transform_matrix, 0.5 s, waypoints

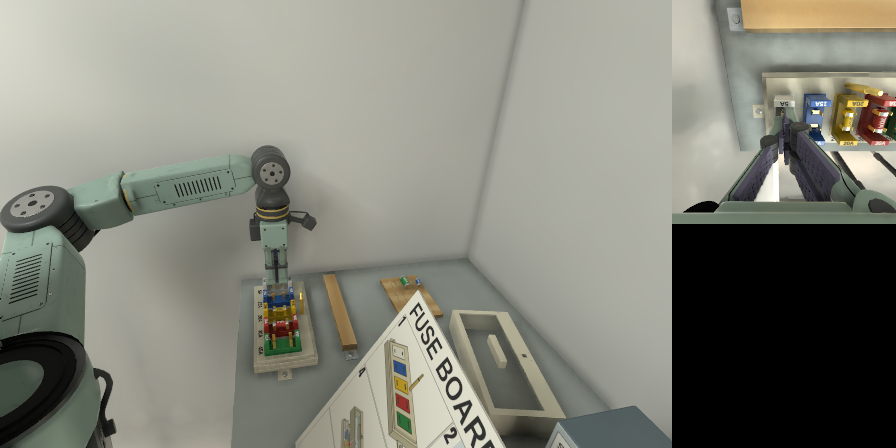R 614 254 61, 0 0 -100, -43 -90 0, 0. Base. Camera 336 -334 524, 53 71 -46, 81 -59 2
matrix: 0.905 -0.426 -0.003 0.614 -0.426 -0.905 0.005 0.254 -0.005 -0.003 -1.000 0.061; gripper: 0.000
base: 0.000 0.000 0.000

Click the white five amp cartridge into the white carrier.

matrix: 0.904 -0.427 -0.004 0.614 -0.427 -0.904 0.005 0.254 -0.005 -0.003 -1.000 0.050
